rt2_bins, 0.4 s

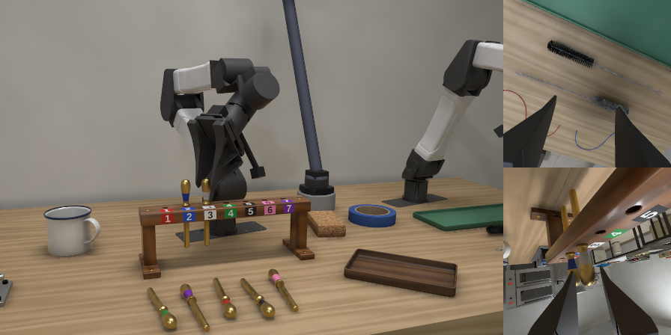R 196 -390 151, 39 -72 -58, 88 47 1, 32. L 398 292 112, -1 -1 -100, -1 100 -1, 75. Camera 982 -718 348, -87 46 -19, 47 88 1

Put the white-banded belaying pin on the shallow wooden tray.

0 128 128 128 128 128 128 231 128 128 128 128 128 128 0
